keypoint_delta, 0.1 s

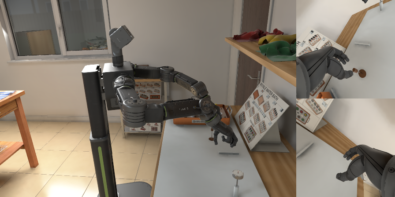R 304 547 850, 0 100 1, 96 0 -29, 52, tips 12 7 104, 20 71 106, 5 72 105, -8 33 55, -18 33 50. L 331 580 1134, 0 100 0, -79 0 62, 28, tips 13 -19 105, 20 -60 106, 6 -60 106, -8 -34 55, -18 -32 49. Base. Camera 709, -2 35 94, 100 6 0

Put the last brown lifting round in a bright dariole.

R502498426509501506494500491t500500500i500500500m500500500l500500500 L500500500501500500501500500t500500500i500500500m500500500r500500500l501500499 B500500500
